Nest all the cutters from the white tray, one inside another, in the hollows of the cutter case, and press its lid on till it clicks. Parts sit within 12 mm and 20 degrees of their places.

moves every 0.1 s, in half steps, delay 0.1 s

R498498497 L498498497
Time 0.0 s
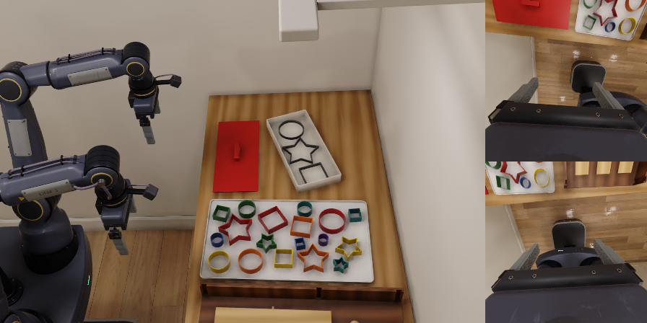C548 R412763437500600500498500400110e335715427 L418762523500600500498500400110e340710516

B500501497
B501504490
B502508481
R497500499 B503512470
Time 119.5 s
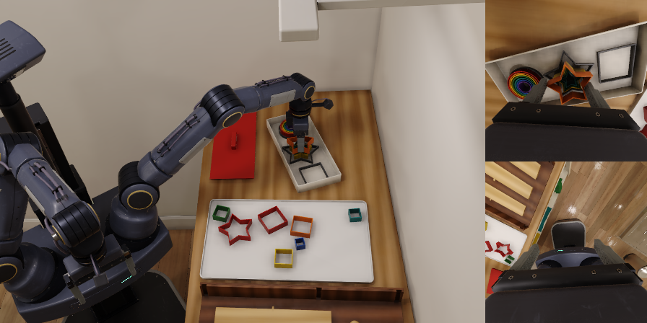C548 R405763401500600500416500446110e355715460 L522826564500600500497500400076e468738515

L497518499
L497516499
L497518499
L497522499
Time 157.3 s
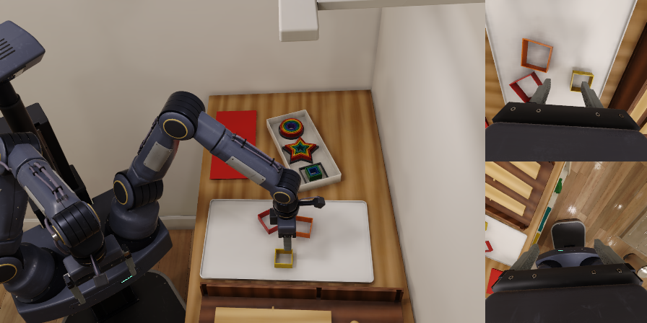C548 R405763401500600500416500447110e355715460 L506824466500600501495501400060e447717486

L484522462
L493516486499502498500
hold
hold
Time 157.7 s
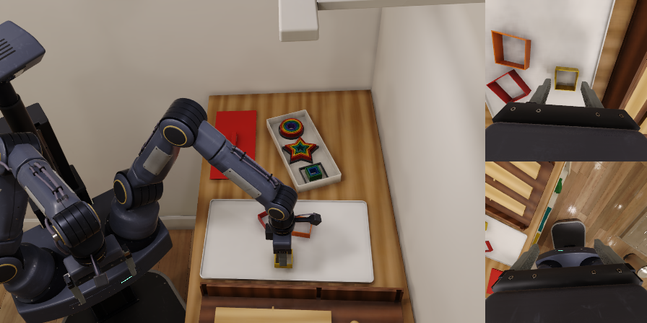C548 R406763401500600500416500446110e355715460 L503828459500600500493500400060e448718481

hold
L498514501
L498528501500502500500
L497532499
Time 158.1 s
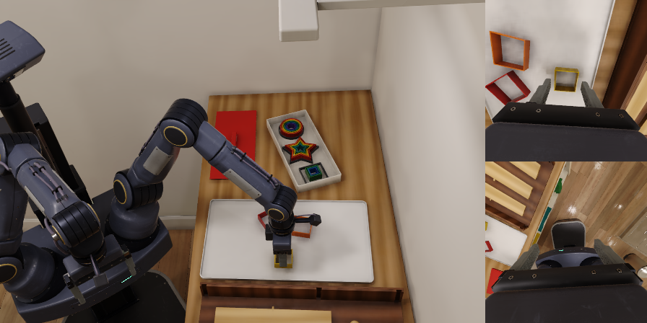C548 R405763401500600500416500447110e355715460 L503830458500600500492500400060e449719480

L498524501500500500500
L497512502
hold
L497498499
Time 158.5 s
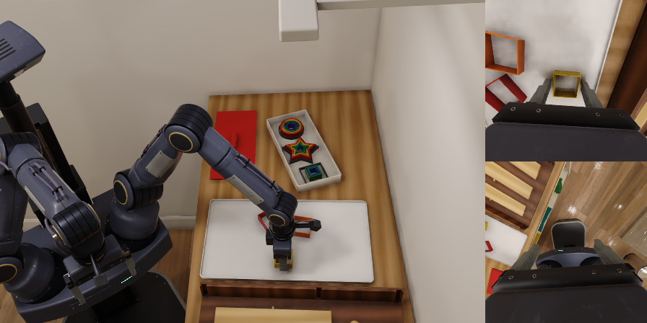C548 R405763401500600500416500447110e355715460 L503834459500600500492500400060e451720479

L497498499500500500485
hold
hold
hold
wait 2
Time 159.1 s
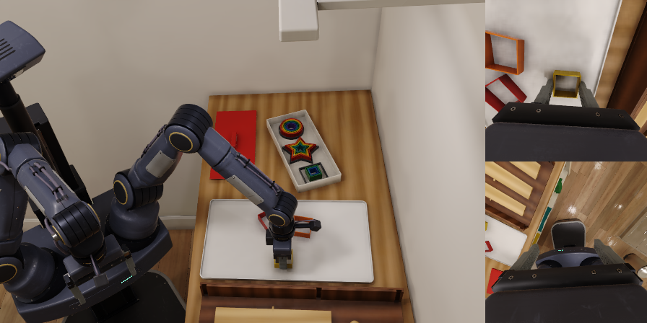C548 R405763401500600500416500447110e355715460 L503834459500600500492500400049e451720479

hold
L498498501500500500494
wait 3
L497468499
L499440506
L509430530499496498500
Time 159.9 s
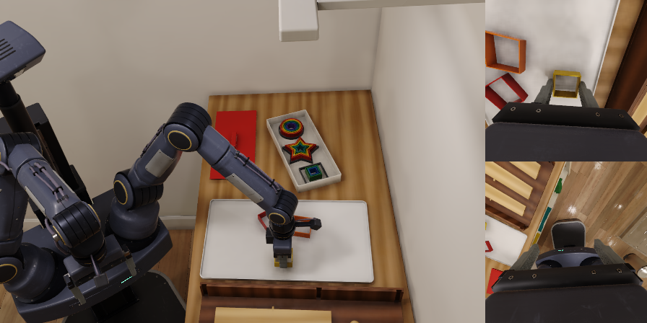C548 R406763401500600500416500447110e355715460 L503830458500600500492500400049e450720479

L518444563500490500500
L528466592500486500500
L534486607500486500500
L535496612500486500500
